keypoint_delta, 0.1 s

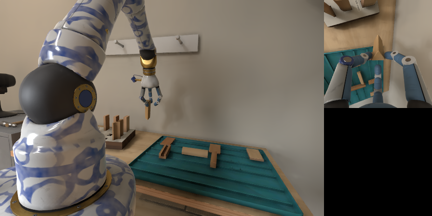R -53 98 822, 5 95 31, 78 -23 58, 32, tips 0 -24 147, 22 13 147, -20 12 145. Base. Camera 314, 0 15 99, 100 -3 0

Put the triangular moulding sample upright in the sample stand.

R479494501512500502490496510t500502500i497498499m500500500
